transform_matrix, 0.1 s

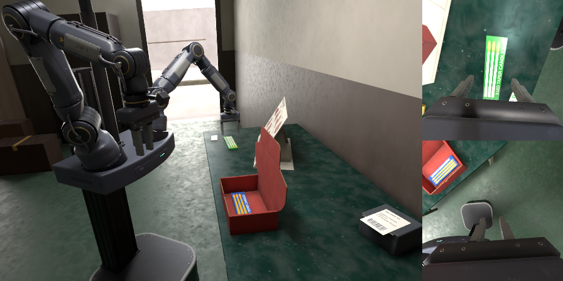R 379 -267 349, 0 0 -100, 0 -100 0, 30. L 278 606 77, 0 0 -100, -84 -53 0, 85. Base. Camera 837 -777 622, -42 83 -37, 90 43 -6
right matrix: 1.000 0.001 -0.003 0.379 0.001 -1.000 -0.001 -0.267 -0.003 0.001 -1.000 0.349; gripper: 0.030
left matrix: 0.535 -0.845 -0.001 0.278 -0.845 -0.535 -0.001 0.606 0.001 0.001 -1.000 0.077; gripper: 0.085
base: 0.000 0.000 0.000

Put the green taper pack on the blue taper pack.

right matrix: 1.000 0.001 -0.002 0.379 0.001 -1.000 0.000 -0.267 -0.002 0.000 -1.000 0.349
left matrix: 0.531 -0.847 0.002 0.277 -0.847 -0.531 -0.003 0.604 0.004 0.000 -1.000 0.044
